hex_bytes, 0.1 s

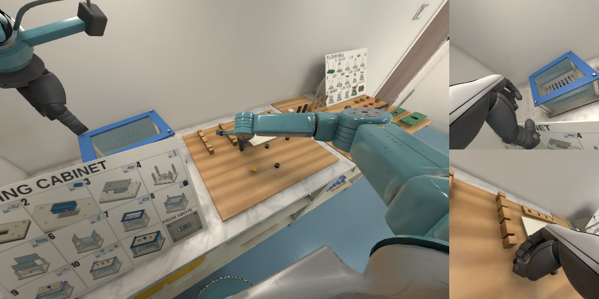R 81 476 483, 0 100 0, 31 0 95, 13, tips 15 31 124, 24 59 126, 6 59 125. L -269 163 216, 0 100 0, 84 0 -55, 30, tips 16 -16 107, 16 -78 107, 6 -44 74. Base. Head -22 46. Camera 506, 0 72 70, 100 0 0

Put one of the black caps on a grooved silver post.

8008007F2800800800FFF80482E7F37FE7EA7FE8007F07F2800800800800800800AFF800800800800800800800800800800800800800800
